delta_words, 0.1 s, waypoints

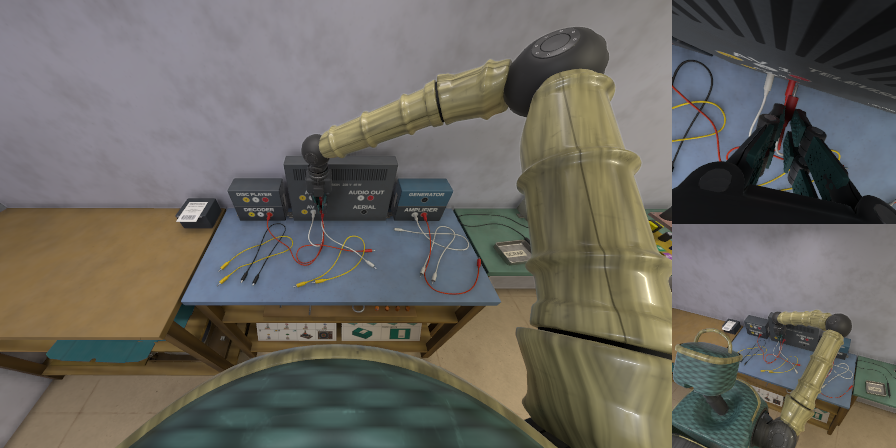R -55 540 617, 0 99 11, 100 0 0, 11. Base. Head 0 46. Camera 682, 0 72 70, 100 0 0

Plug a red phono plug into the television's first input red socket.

R right 1 away 14 tipaway 0 close 11 B500500500 E498499
